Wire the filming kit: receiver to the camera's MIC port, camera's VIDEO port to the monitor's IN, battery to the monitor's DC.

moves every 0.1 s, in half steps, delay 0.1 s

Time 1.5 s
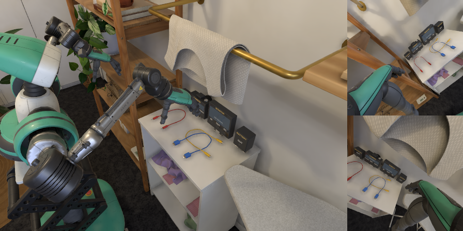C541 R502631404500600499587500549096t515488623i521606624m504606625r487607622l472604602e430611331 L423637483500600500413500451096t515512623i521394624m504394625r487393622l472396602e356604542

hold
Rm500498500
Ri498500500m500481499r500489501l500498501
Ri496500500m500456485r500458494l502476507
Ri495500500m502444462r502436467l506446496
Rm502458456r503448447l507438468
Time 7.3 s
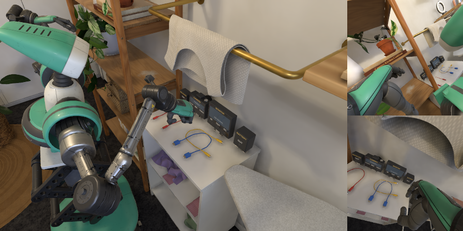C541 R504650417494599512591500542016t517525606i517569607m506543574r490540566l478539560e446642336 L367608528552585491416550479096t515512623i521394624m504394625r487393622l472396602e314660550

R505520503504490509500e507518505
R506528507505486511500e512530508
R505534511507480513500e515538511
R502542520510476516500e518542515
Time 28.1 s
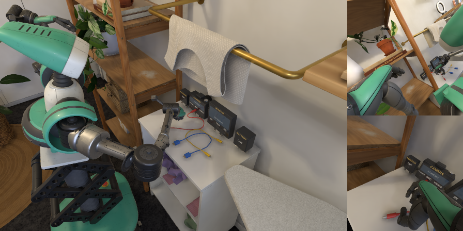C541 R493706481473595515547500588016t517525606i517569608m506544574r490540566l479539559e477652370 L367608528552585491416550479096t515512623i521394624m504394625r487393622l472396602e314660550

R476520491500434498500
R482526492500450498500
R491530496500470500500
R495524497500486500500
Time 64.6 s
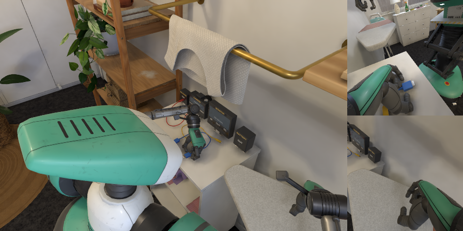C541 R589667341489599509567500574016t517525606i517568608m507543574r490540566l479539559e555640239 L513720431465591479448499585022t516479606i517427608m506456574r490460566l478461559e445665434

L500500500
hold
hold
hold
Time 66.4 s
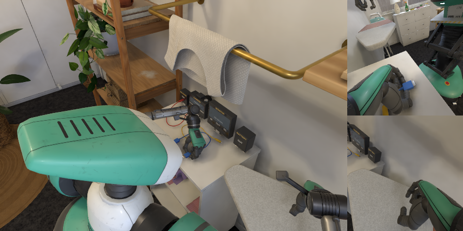C541 R589667341489599509567500574016t517525606i517568608m507543574r490540566l479539559e555640239 L513720431465591479448499585009t518472607i518439608m506456574r490460566l478461559e445665434

Lt500494498i501506497
Lm500500497r500500497l501499497
Lt500495498i501508497m500500497r500500497
Lm500500497l500500498
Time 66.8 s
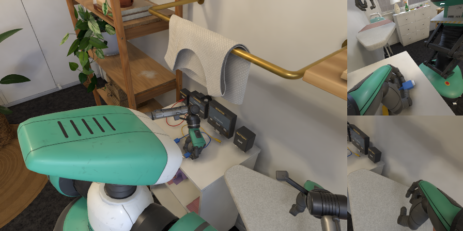C541 R589667341489599509567500574016t517525606i517568608m507543574r490540566l479539559e555640239 L513720431465591479448499585008t518470606i518438608m507456571r490460563l479460556e445665434

Lm500500497r500500497l500500498
Lt500493496i502510495m500500497l500500498
L498496500t501487493i503516491m500500497r500499497l500499498
L498490498t501482490i504520487m500500497l500499498
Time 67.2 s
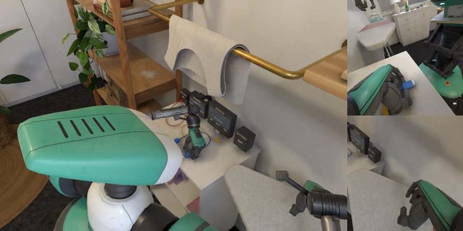C541 R589667341489599509567500574016t517525606i517568608m507543574r490540566l479539559e555640239 L513720431465591479448499585007t518470607i518438608m507456567r490460559l479460554e445665434

L496476499500496500500l500499498
L492464502500486500500t502481490i504521487m500499498r500499498l500499498
L490462512500468500500i504521487
L491468524498450500500t502480489m500499498
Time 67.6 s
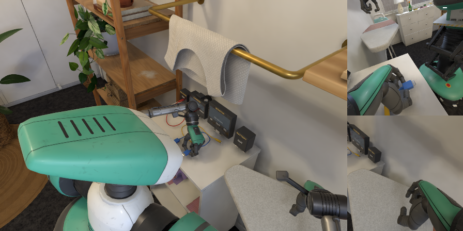C541 R589667341489599509567500574016t517525606i517568608m507543574r490540566l479539559e555640239 L513714432466591477441499581008t518470607i518438609m507456564r490458557l478458552e441664435

L493474534498434498500r499499499
L494478538498424498500e410490510
L492480539498422498500
L492480539498422498500
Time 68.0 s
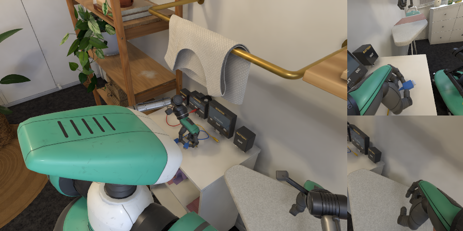C541 R589667341489599509567500574016t517525606i517568608m507543574r490540566l479539559e555640239 L512709438479591465413499549008t519470607i518439609m507455562r490458556l478458551e425663438

L492482537498422500500
L494482536500422500500
L494482536500420500500
L494484536498420498500
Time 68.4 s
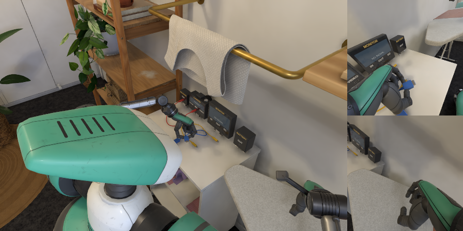C541 R589667341489599509567500574016t517525606i517568608m507543574r490540566l479539559e555640239 L511705447506592460401499485008t519470607i518439609m507455562r490457556l478458551e407659437

L494490538498422498500
L496496538498422500500
L498504539498422500500
L501508543500420500500
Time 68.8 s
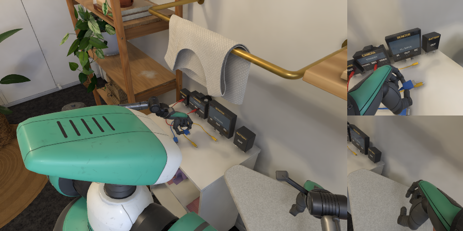C541 R589667341489599509567500574016t517525606i517568608m507543574r490540566l479539559e555640239 L511703455527591470426500433008t519470607i518439609m507455562r490457556l478458551e397655434

L501512543500420500500e522504507
L503512542498420500500
L504512544498420502500
L504514544500418502500
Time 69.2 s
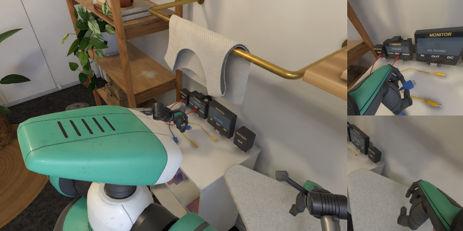C541 R589667341489599509567500574016t517525606i517568608m507543574r490540566l479539559e555640239 L512705465540591490476500403008t519470607i518439609m507455562r490457556l478458551e400656435

L503514542500418502500t500480488
L505514542498420502500
L509514541498428502500e591518505
L514512538498438502500
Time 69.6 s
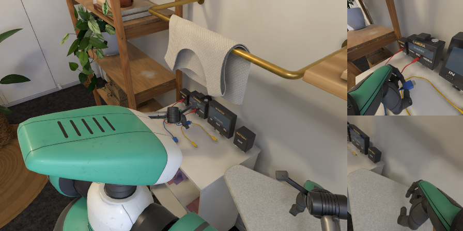C541 R589667341489599509567500574016t517525606i517568608m507543574r490540566l479539559e555640239 L513708475539591513533500406008t518470607i518438609m507455562r490457556l478458551e415662437

L520510535500458502500
L524510525500478502500
L518506517500490502500
L510502508
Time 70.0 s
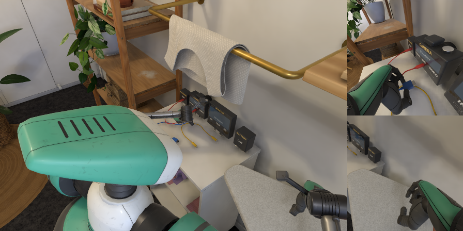C541 R589667341489599509567500574016t517525606i517568608m507543574r490540566l479539559e555640239 L517710482534591523557500418008t518470607i518438609m507455562r490457556l478458551e430664437

hold
hold
L500500500
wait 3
L504498501
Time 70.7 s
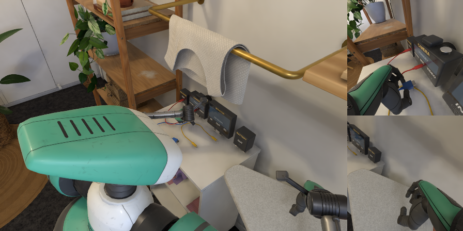C541 R589667341489599509567500574016t517525606i517568608m507543574r490540566l479539559e555640239 L518711483533591524558500418008t518470607i518438609m507455562r490457556l478458551e433665437

L512498508
L524496515502502502500
L531494522503502503500t501481489i505522486
L533494521503500503500
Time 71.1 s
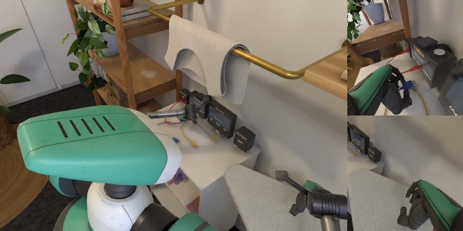C541 R589667341489599509567500574016t517525606i517568608m507543574r490540566l479539559e555640239 L521710486532591524557502418008t518470607i518438609m507455562r490457556l478458551e436664436

L529496518
L517498513
L508498508
hold
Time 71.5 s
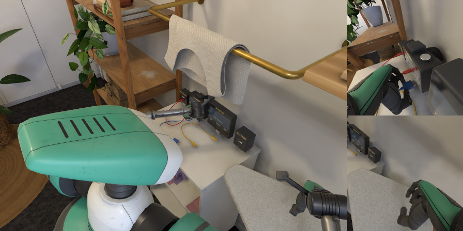C541 R589667341489599509567500574016t517525606i517568608m507543574r490540566l479539559e555640239 L527710489531592525557503418008t518470607i518439609m507455562r490457556l478458551e443664435

hold
hold
hold
L500500500
L502500502
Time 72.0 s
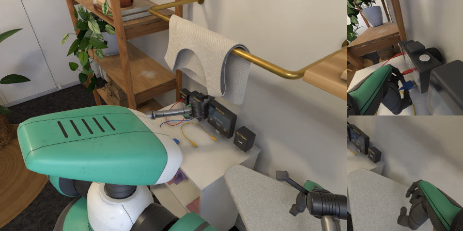C541 R589667341489599509567500574016t517525606i517568608m507543574r490540566l479539559e555640239 L527710490531592525557503418008t518470607i518439609m507455562r490457556l478458551e444664435

L505500503
L507500505
L509498504
L509498504
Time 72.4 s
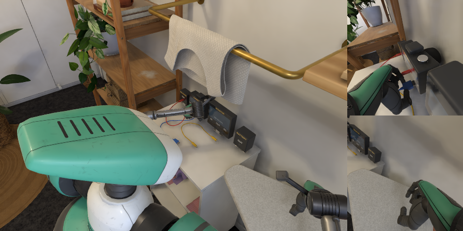C541 R589667341489599509567500574016t517525606i517568608m507543574r490540566l479539559e555640239 L528710490531592525557503418008t517470607i518438609m507455562r490457556l478458551e445664434

L510498506
L507498505500502500500
Le504492501
hold
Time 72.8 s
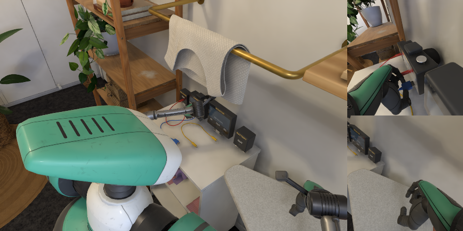C541 R589667340489599509567500574016t517525606i517568608m507543574r490540566l479539559e555640239 L528710491531592525557503418008t516469607i518438609m507455562r490457556l478458551e446663434

hold
hold
hold
hold
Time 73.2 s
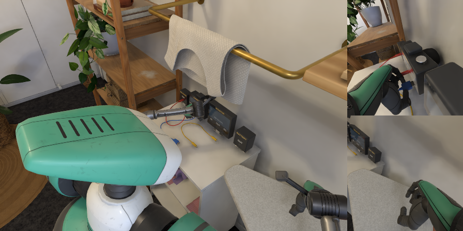C541 R589667340489599509567500574016t517525606i517568608m507543574r490540566l479539559e555640239 L528710491531592525557503418008t516469607i518438609m507455562r490457556l478458551e446663434

hold
L504500501
L502500498
L497500495
L495500495
L495500495
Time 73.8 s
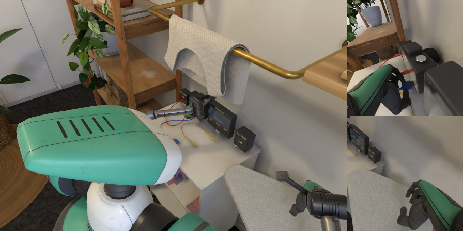C541 R589667341489599509567500574016t517525606i517568608m507543574r490540566l479539559e555640239 L528710490531592525557503418008t516469607i518438609m507455562r490457556l478458551e445663434

L497498497
L500498500
L505498503
L507498503
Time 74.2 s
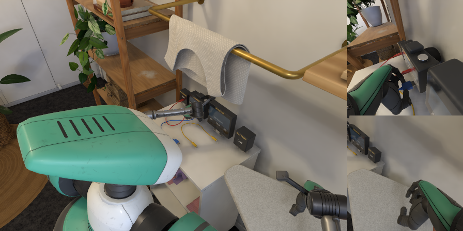C541 R589667341489599509567500574016t517525606i517568608m507543574r490540566l479539559e555640239 L527710490531592525557503418008t516469607i518438609m507455562r490457556l478458551e445663434

L507498505
L505498505
L507498505
hold
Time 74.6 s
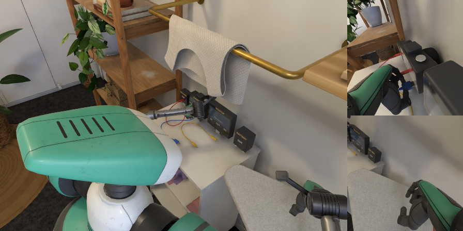C541 R589667340489599509567500574016t517525606i517568608m507543574r490540566l479539559e555640239 L528710490531592525557503418008t515469607i518438609m507455562r490457556l478458551e446663434

hold
hold
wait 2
L503500503
L500500500
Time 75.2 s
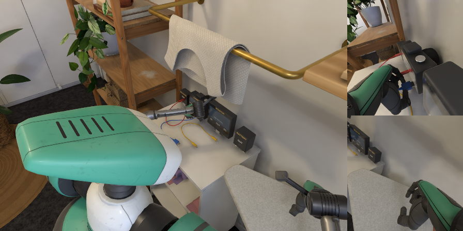C541 R589667340489599509567500574016t517525606i517568608m507543574r490540566l479539559e555640239 L529710490531592525557503418008t515469607i518438610m507455562r490457556l478458551e446663434

L498500500
hold
L498500502
hold
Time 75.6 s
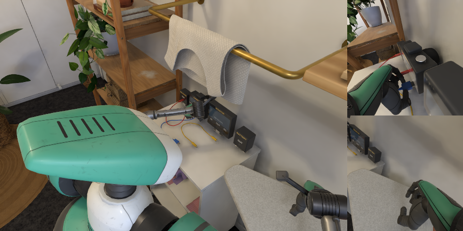C541 R589667340489599509567500574016t517525606i517568608m507543574r490540566l479539559e555640239 L528710490531592525557503418008t515469607i518438610m507455562r490457556l478458551e446663434

hold
L500500502
Lt504481489i505522484
L502500502
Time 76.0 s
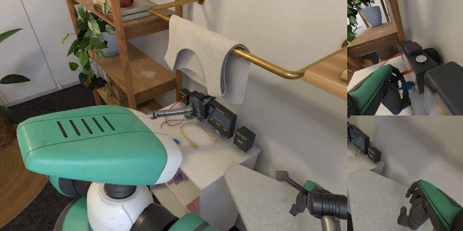C541 R589667341489599509567500574016t517525606i517568608m507543574r490540566l479539559e555640239 L528710491531592525557503418008t516469607i518438610m507455562r490457556l478458551e446663434

L504500501
L507498503
L507498503
hold
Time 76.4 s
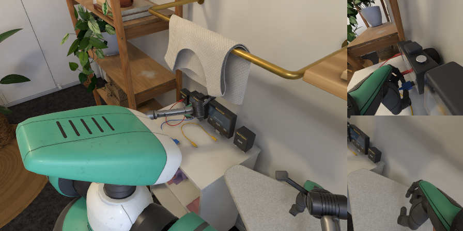C541 R589667340489599509567500574016t517525606i517568608m507543574r490540566l479539559e555640239 L528710491531592525557503418008t516469607i518438609m507455562r490457556l478458551e446663434

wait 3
L504500501
L500500500
L497500497
L495500495502500500500
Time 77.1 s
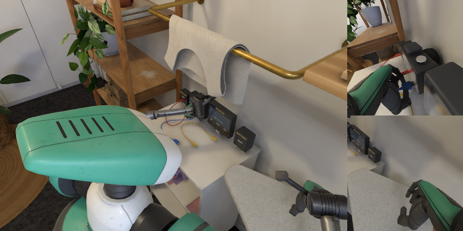C541 R589667340489599509567500574016t517525606i517568608m507543574r490540566l479539559e555640239 L528710491531592525557503418008t516469607i518438609m507455562r490457556l478458551e446663434

L495498495503500497500
L497498497
L502500500500500498500
L505500503
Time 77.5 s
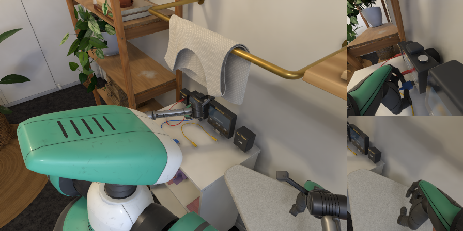C541 R589667341489599509567500574016t517525606i517568608m507543574r490540566l479539559e555640239 L528709490533591526557504418008t518470607i518439609m507455562r490457556l478458551e444664435

L503500503
L502498502
L502498502
L505498503
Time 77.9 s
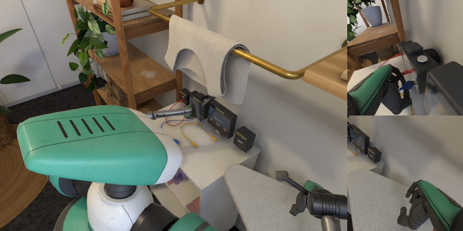C541 R589667341489599509567500574016t517525606i517568608m507543574r490540566l479539559e555640239 L528710490533591526557503418008t518470607i518439609m507455562r490457556l478458551e445664434

L507500505
hold
hold
hold
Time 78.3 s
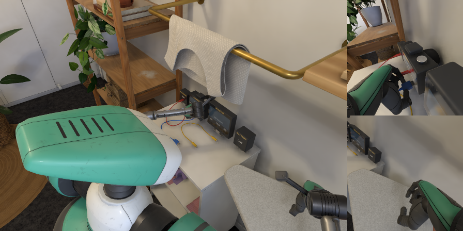C541 R589667340489599509567500574016t517525606i517568608m507543574r490540566l479539559e555640239 L528710490533591526557503418008t517470607i518438609m507455562r490457556l478458551e445664434

hold
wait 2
L504500501
L504500499
hold
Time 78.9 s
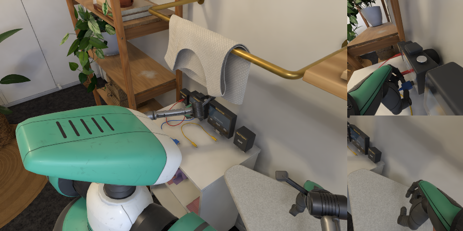C541 R589667340489599509567500574016t517525606i517568608m507543574r490540566l479539559e555640239 L528710490533591526557503418008t517470607i518438609m507455562r490457556l478458551e445664434

hold
L504498499
hold
L506500501
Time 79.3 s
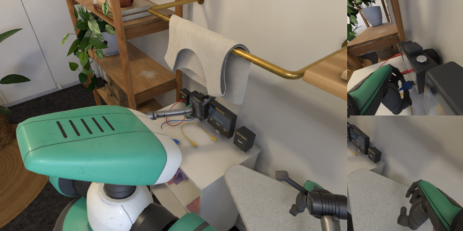C541 R589667340489599509567500574016t517525606i517568608m507543574r490540566l479539559e555640239 L529710490533591526557503418008t517470607i518439609m507455562r490457556l478458551e445664434

L505500503
L505500503
hold
L505500503
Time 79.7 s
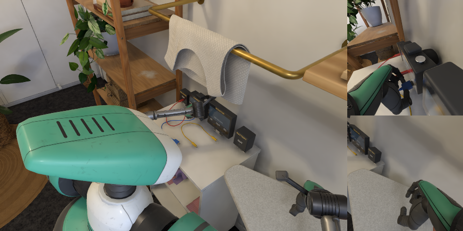C541 R589667340489599509567500574016t517525606i517568608m507543574r490540566l479539559e555640239 L529710490533591526557503418008t518470607i518439609m507455562r490457556l478458551e446664434

hold
hold
hold
hold
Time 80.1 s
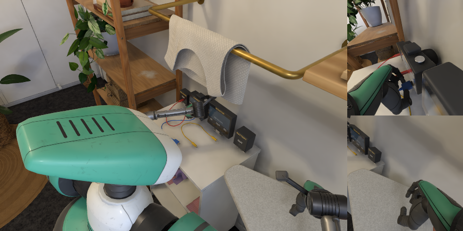C541 R589667340489599509567500574016t517525606i517568608m507543574r490540566l479539559e555640239 L529710491533591526557503418008t518470607i518439609m507455562r490457556l478458551e446663434

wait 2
L504498501500498500500t504472482i507527477
L506498501502496500500t504471481i507529476
L509500502t504470480i507529475
L513500503500498502500
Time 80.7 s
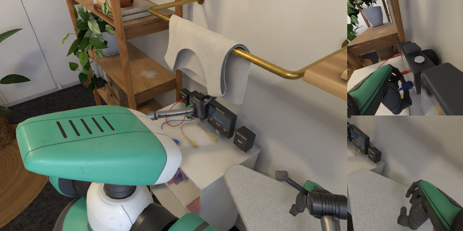C541 R589667340489599509567500574016t517525606i517568608m507543574r490540566l479539559e555640239 L530710491532591527558504419008t518470607i518438609m507455562r490457556l478458551e447663434

L513500505
Lt505471480
L511498504
hold
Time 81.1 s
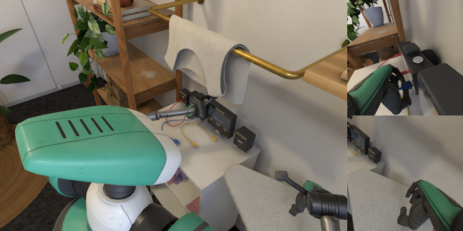C541 R589667340489599509567500574016t517525606i517568608m507543574r490540566l479539559e555640239 L530710491531591528559504419007t517469607i518437608m507455562r490457556l478458551e449663433

hold
L508498500502500500500
L513498501502498500500
L515498503500498500500
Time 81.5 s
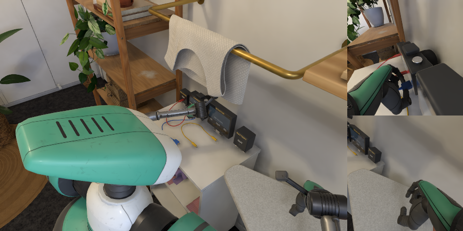C541 R589667340489599509567500574016t517525606i517568608m507543574r490540566l479539559e555640239 L531710491531591528560505420007t517469607i518437608m507455562r490457556l478458551e449663433

L518496506
hold
L515498505t506472480i507531477
hold
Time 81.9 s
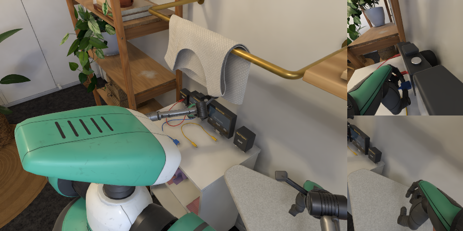C541 R589667340489599510567500574016t517525606i517568608m507543574r490540566l479539559e555640239 L531710491531591528561504421007t515468606i518436608m507455562r490457556l478458551e451663432

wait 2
L509498502
L504498499
L500498498500504500500e488494509
L495498497e486494509
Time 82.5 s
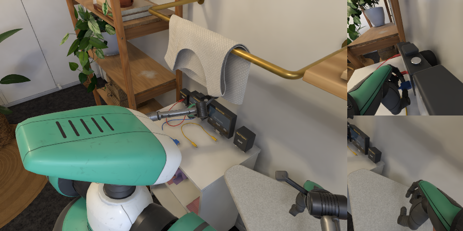C541 R589667340489599509567500574016t517525606i517568608m507543574r490540566l479539559e555640239 L531710491531591529560505420007t515467606i518436609m507455562r490457556l478458551e450663432

hold
hold
hold
hold
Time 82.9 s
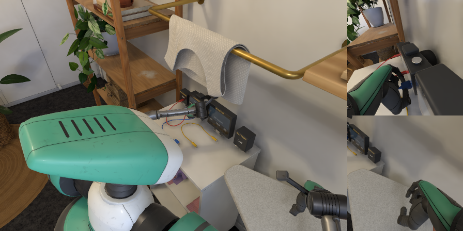C541 R589667341489599509567500574016t517525606i517568608m507543574r490540566l479539559e555641239 L531709491532591528559504419007t517467606i518436609m507455562r490457556l478458551e449663434

hold
hold
L496498501
hold
hold
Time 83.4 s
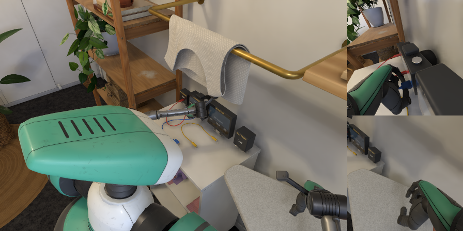C541 R589667341489599509567500574016t517525606i517568608m507543574r490540566l479539559e555641239 L531709491531591528559504419007t517468606i518436609m507455562r490457556l478458551e449663434

L498498500t502484491i503518490
L502498502t501500500i500501500
L500496502t500501500i500499500
Lt501502500i501498500
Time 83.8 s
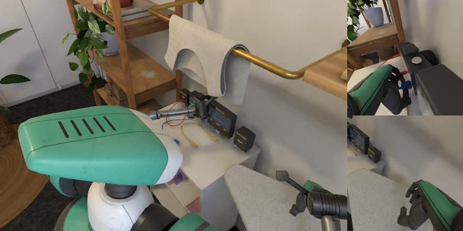C541 R589667341489599509567500574016t517525606i517568608m507543574r490540566l479539559e555641239 L531709491531591528559504419007t516468607i517437609m507455562r490457556l478458551e449662433

L500496500t500502500i500497500
Lt500503500i500497499
Lt500506500i499495499m500501504r500500503l501502502
Li499497499m500501506r500501504l500501503
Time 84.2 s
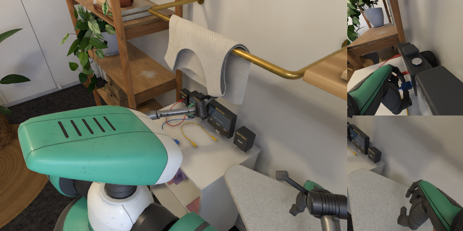C541 R589667341489599509567500574016t517525606i517568608m507543574r490540566l479539559e555641239 L531709491531591528559505420011t517471607i518433609m507455562r490457556l478458551e449662433

Lt500503500m500500507r500502507l501502506
Lm500500506l500501504
Lm500500506r500500504
L502500500r500500502l500500502
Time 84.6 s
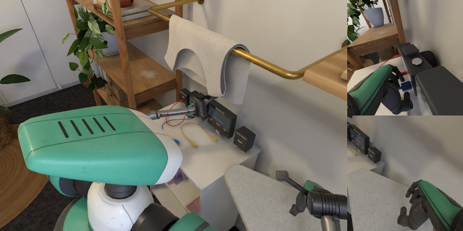C541 R589667341489599509567500574016t517525606i517568608m507543574r490540566l479539559e555641239 L531709491531591528559504420017t517475607i517430608m507456570r490459562l478460556e449662433

Lr500500502
hold
Lr500500502l501500501
hold
L500498498t500504500i500497500
L498494498l500501501
